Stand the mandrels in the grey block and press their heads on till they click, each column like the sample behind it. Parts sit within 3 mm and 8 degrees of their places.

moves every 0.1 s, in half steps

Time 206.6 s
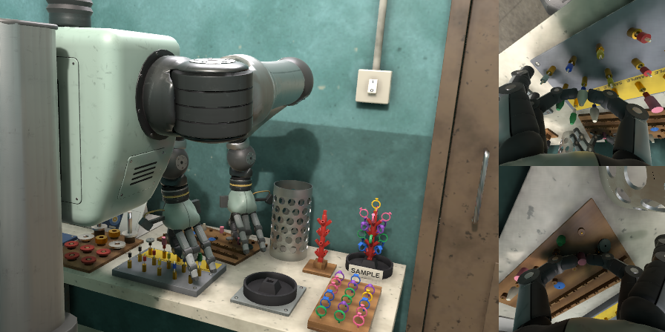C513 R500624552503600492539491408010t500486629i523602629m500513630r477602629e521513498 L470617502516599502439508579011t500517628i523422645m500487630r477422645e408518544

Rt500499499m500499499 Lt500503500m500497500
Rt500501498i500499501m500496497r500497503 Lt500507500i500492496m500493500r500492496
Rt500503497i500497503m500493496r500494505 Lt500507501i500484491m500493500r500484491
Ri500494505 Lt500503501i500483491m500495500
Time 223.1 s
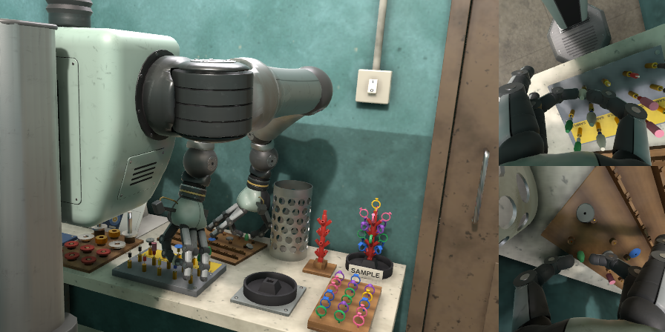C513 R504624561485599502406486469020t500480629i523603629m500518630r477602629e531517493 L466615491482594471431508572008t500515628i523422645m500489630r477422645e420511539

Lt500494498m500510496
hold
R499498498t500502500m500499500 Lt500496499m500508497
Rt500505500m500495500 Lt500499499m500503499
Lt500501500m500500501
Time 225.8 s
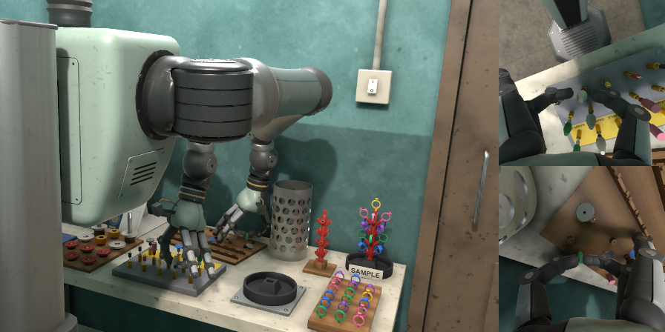C513 R504624561484599502406486469004t500487628i523581644m500508630r477581643e531517493 L465615491481594471431508572023t500521629i523398630m500480630r477398630e420511539

R500498496 L494438500
R498476494 L467432515502498499500
R496454489 L440436527502498499500
R484438470502498499500 L426430543503498497500e408444522
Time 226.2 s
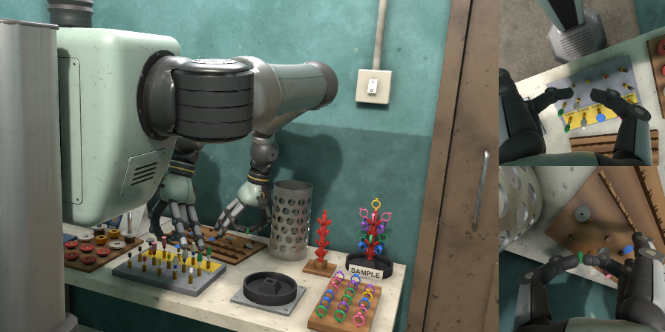C513 R504618559485599503406486469004t500487628i523581644m500508630r477578644e533514492 L457600496483595472431508572023t500521629i523398630m500480630r477398629e410502542

R472432444500496500500 L423424555503496497500t500498500m500501501e393440517
R464438417500496500500 L430422565505494496500t500499499m500502499e391440507
R458446400500496500500 L441424576507494495500t500497498i500502502m500505498r500502502
R456454390e542470458 L460430592507494495500t500501500i500500499m500501500r500500499
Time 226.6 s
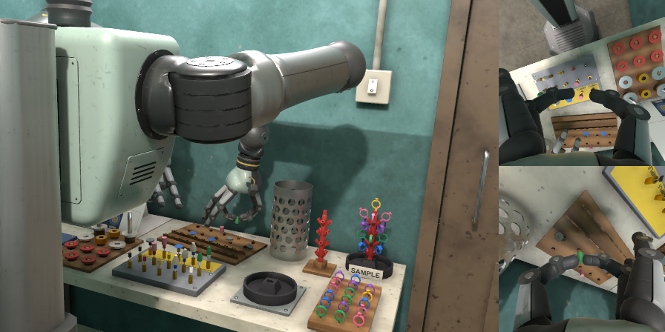C513 R496605540485599503407487467004t500487628i523581644m500508630r477578644e544504483 L443584512489596476428509569018t500520628i523398630m500483629r477398630e386489544

R456464389498496501500e534474461 L480440604509492495500t500499500i500501500m500502500r500501500e443444479
R454472389e530482465 L505454609510490492500t500500501i500499499m500499501r500499499e474450478
R452476385498496501500e525488471 L526468614512490491500e501472487
R452484384498496501500e519492478 L544488611512490491500i500497498m500499501r500497498e529494498
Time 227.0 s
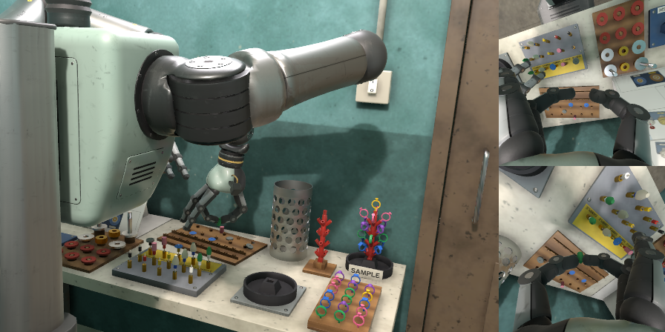C513 R485599515485599502408487464004t500487628i523581644m500508630r477578644e551500474 L445575537496598482424509564019t500520629i523401632m500483630r477400632e377480540

R454492385498496501500e513494484 L560504608512490491500i500496496r500496496
R456504390498496501500 L569522598512490493500i500497497r500497497
R457516397498496501500 L576536589514490492500i500498498r500498498
R468530420 L581552578514492491500
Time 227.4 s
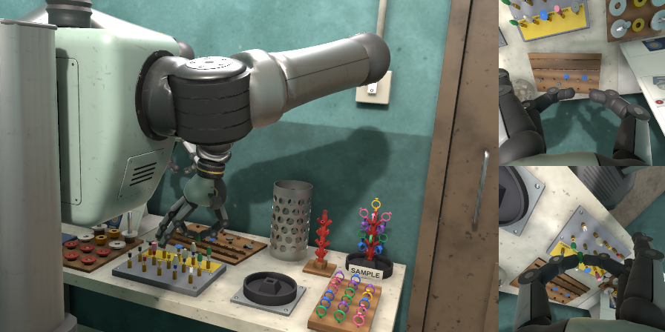C513 R476601492485599502409487462004t500487628i523581644m500508630r477578644e552501473 L461580559503599490419508559019t500520629i523398629m500483631r477398629e390484541

R480540452498498501500 L579564566512492491500
R489540476 L581578555511492494500
R497532493 L579588545511492494500
R499518498 L571600529511494494500
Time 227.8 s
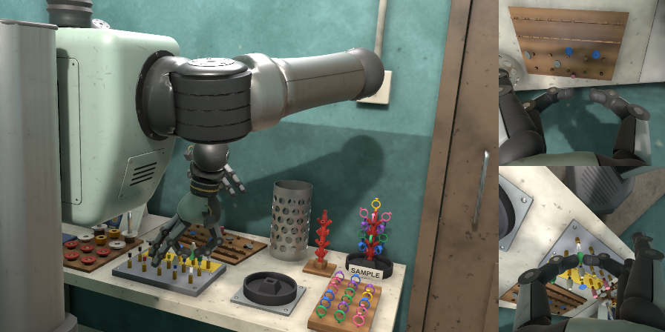C513 R475609488485599501409486461004t500487628i523581644m500508630r477578644e551507476 L478598572508600497416508554019t500520629i523398629m500483631r477397629e407497542

L561604513511496494500
L543592501507496495500
L528576494505496496500
L514556492
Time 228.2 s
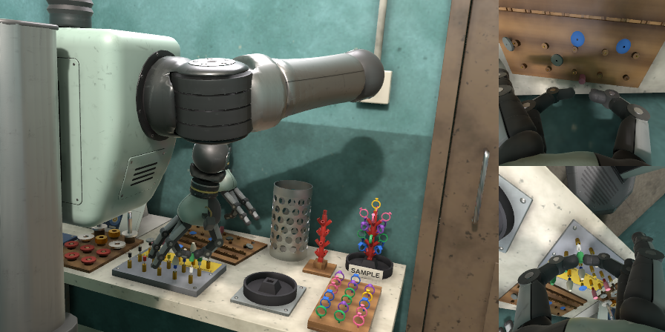C513 R474609488485599501409486461004t500487628i523581644m500508630r477578644e551508477 L487616573510599501415508552019t500520629i523398629m500483631r477397629e418512540

L504538494
L499518496
hold
hold
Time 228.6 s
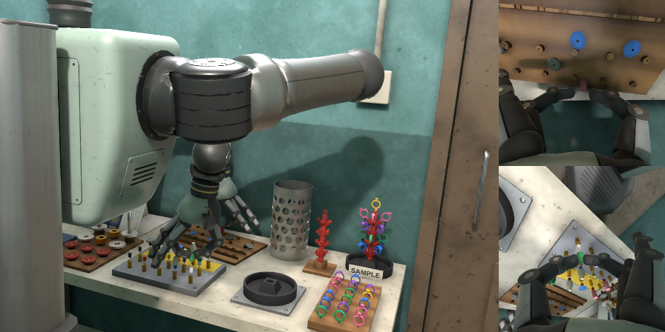C513 R474609488485599501409486461004t500486629i523581644m500509630r477578644e551508477 L487620573510599502415508552019t500520629i523398629m500483631r477397629e419516539

hold
R499500498t500506497i500499500m500491495 L499498498
R499504498
R499506498t500507497i500498500e500502500
R497506499i500498501m500490495e499498503
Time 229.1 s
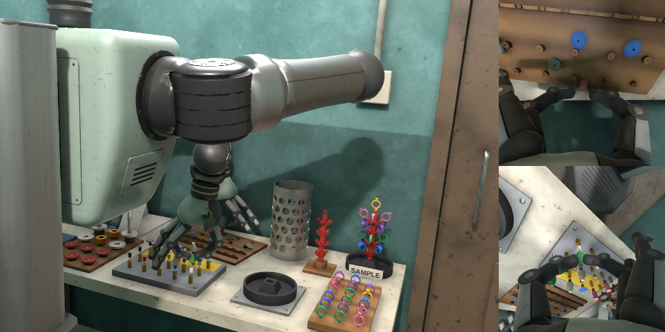C513 R475610488485599501409486461005t500486629i523579644m500509630r477578644e551508477 L487620572510599502415508552019t500520629i523398629m500483631r477397629e419516539

R497506499
R499508498m500490494
R499508498
R497506499
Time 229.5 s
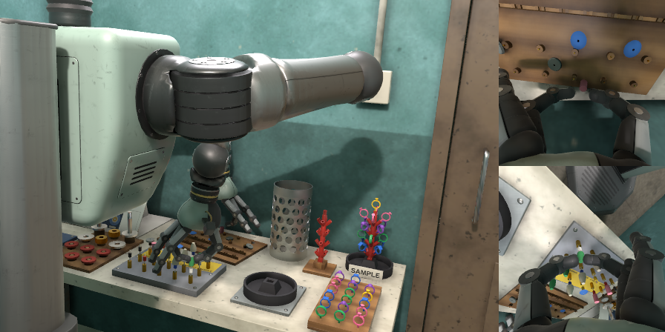C513 R475612488485599501409486461005t500487629i523578645m500509631r477578644e551509477 L487620573510599502415508552019t500520629i523398629m500483631r477397629e419516539

R497506499
hold
R497498499
R499498498
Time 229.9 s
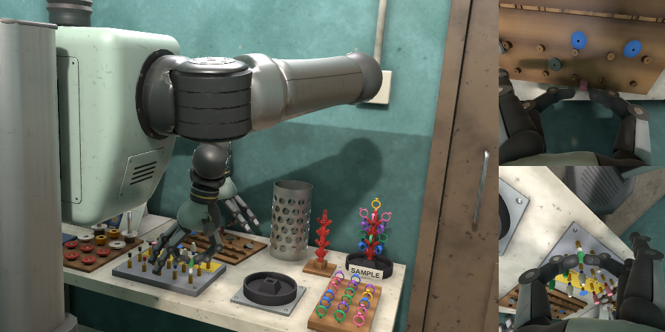C513 R474612488485599501409486461005t500487629i523578645m500509631r477578644e551509477 L487620573510599502415508552019t500520629i523398629m500483631r477397629e419516539

hold
hold
hold
hold
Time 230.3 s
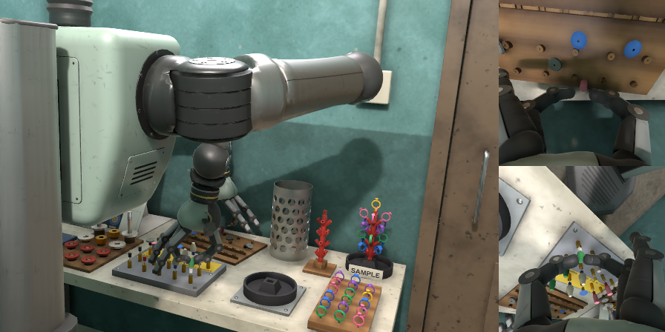C513 R475612488485599501409486461005t500487629i523578645m500509631r477578644e551509477 L487620572510599502415508552019t500520629i523398629m500483631r477397629e419516539

hold
R497502499t500509494i500501499m500486491r500501500
R497508499t500512492m500481487
R497510499
R498510501t500513492m500480487r500499501
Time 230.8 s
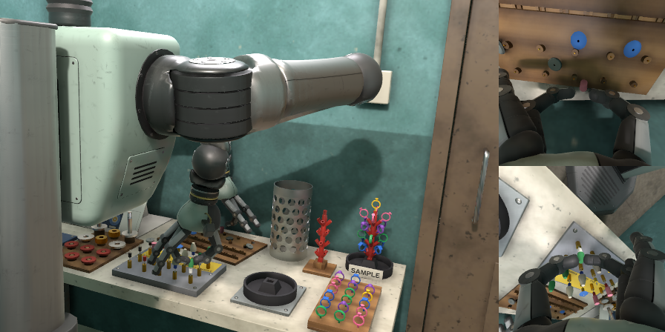C513 R474613488485599501409486461005t500487629i523578645m500509630r477579644e551510477 L487620572510599502415508552019t500520629i523398629m500483631r477397629e419516539

R498510501i500499500
R499510498
hold
R499506496
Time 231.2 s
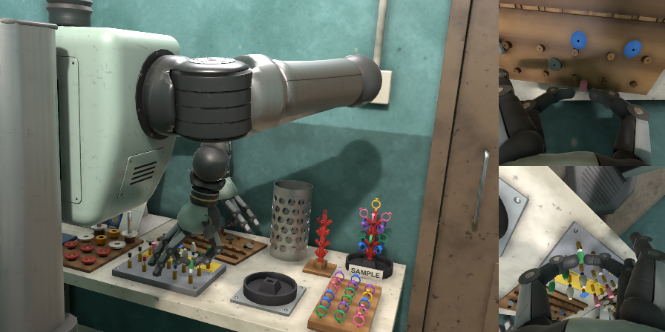C513 R475614489485599501409486461005t500487629i523577645m500510630r477578645e551511477 L487620573510599502415508552019t500520629i523398629m500483631r477397629e419516539

R497508497
hold
hold
L497506499
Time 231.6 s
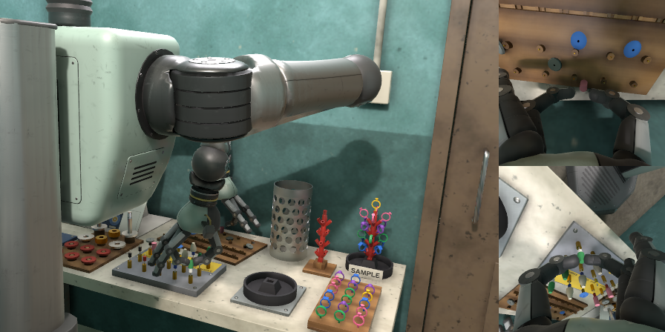C513 R474614489485599501409486461005t500487628i523577645m500510630r477578645e550511478 L487620572510599502415508552019t500520629i523398629m500483631r477397629e419516539

Rt500510494m500482489 L497512499499502498500
Rt500509495i500500501m500484491 L497516499
Rt500507496m500486492 L497514499
Rt500507497m500487493 L499510498
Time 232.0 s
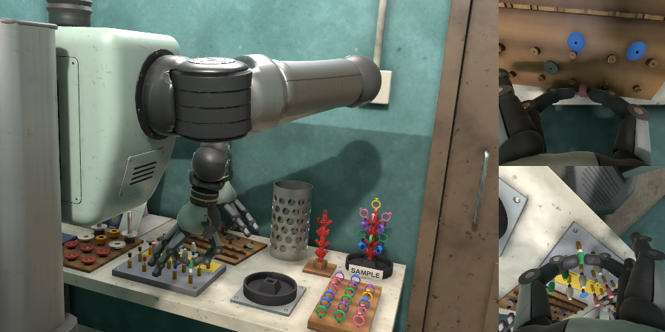C513 R474614489485599501409486461005t500487628i523578645m500510630r477578645e550511478 L487624572511599501416509553019t500520629i523398629m500483631r477397629e419518539

Rt500506497m500488493
Rm500489494
Rt500504498m500492496 Lt500498500m500502500
Rt500501500m500497499 Lt500495500m500505500
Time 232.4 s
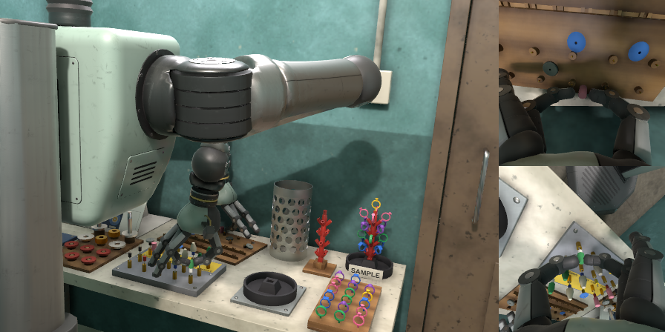C513 R474614489485599501409486461005t500487628i523577646m500509630r477578645e550511478 L487624573511599501416509553018t500519629i523398629m500483631r477397629e419519539

Rt500499500m500500501
Rm500501501 Lt500496500m500505500
Rt500499501 Lt500496500m500505500
Rt500498501m500501500 Lm500505500
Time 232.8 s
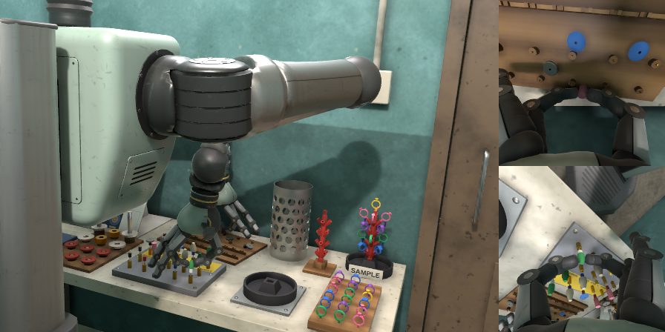C513 R474615489485599501409486461008t500486628i523577646m500511631r477578645e550511478 L487624573511599501416509553009t500515629i523398629m500488631r477397629e419519539

Rt500496501m500502500 Lt500500499m500502499
Rt500492501i500508496m500507500r500508496 Lt500499498i500503503m500504497r500504503
Rt500492501i500514492m500508500r500514492 Lt500497497i500506505m500507495r500506505
Rt500495501i500515491m500506500r500514492 Lt500496497r500506505
